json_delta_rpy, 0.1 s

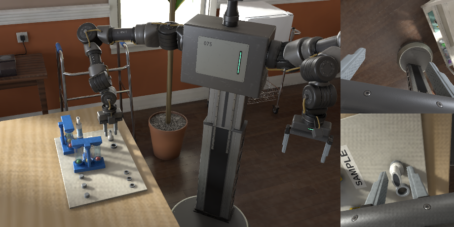R 254 -479 53, 0 0 -100, -70 72 0, 36. L 489 392 378, 0 0 -100, 0 -100 0, 110. Base. Camera 1552 353 1091, -79 -32 -52, -39 92 4

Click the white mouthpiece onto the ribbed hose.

{"right": {"position": {"x": -0.3, "y": 0.2, "z": -0.1}, "grip": 0.07}}
